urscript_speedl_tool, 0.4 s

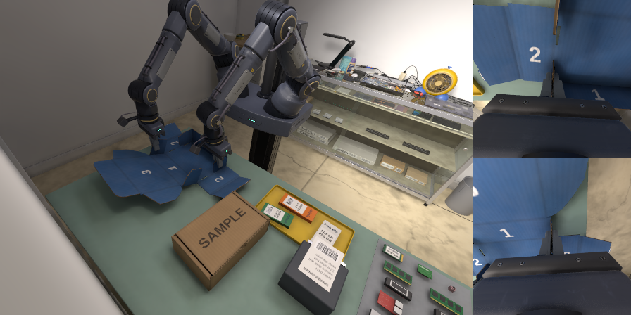R -266 532 682, 3 100 3, -71 0 70, 2. L -15 543 623, 15 98 14, -71 1 70, 2. Base. Camera 1405, 6 63 77, 100 -10 0

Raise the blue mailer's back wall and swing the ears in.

speedl(in_tool([-0.041, 0.000, -0.014, -0.01, 0.73, 0.00]), a=5) # right
rq_move(255) # right
speedl(in_tool([0.000, 0.000, 0.000, 0.00, 0.00, 0.00]), a=5) # left
rq_move(255) # left
set_base([0.000, 0.000, 0.000])
